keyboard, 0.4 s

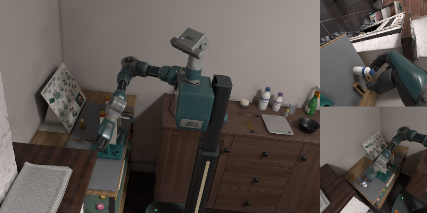R -197 1019 1240, -49 87 -1, 9 4 -99, 35, tips 15 22 124, 24 72 126, 6 72 126, -10 41 66, -22 40 59. Base. Camera 1194, 5 52 85, 99 -10 0

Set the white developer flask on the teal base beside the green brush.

> a40 r5 s32 i2 q5 l18 x1
